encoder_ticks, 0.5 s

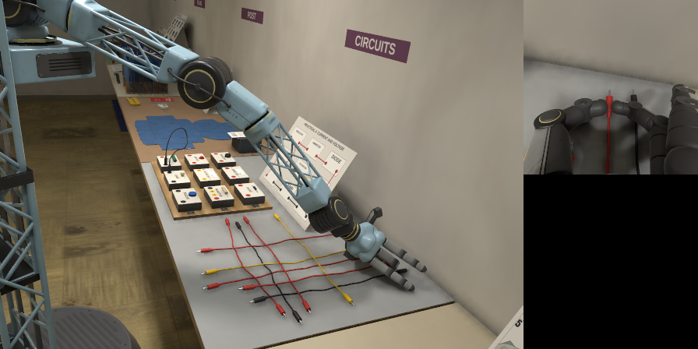R joints 60 103 -1 34 106 22 -45, 658 -830 14, 67 -43 -61, -43 -89 15, 4, tips 0 -17 158, 30 109 170, 0 11 161, -30 116 164. Torso joints 807. Base. Camera -430 -1201 712, 72 58 -39, 65 -75 8
2727,3221,2042,2435,3260,2302,1532,4,0,-17,158,30,109,170,0,11,161,-30,116,164,807,0,0,2048

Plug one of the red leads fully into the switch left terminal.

2822,3048,2152,2758,3473,2427,1210,0,0,-1,148,30,102,174,0,-14,143,-30,101,174,808,0,0,2048
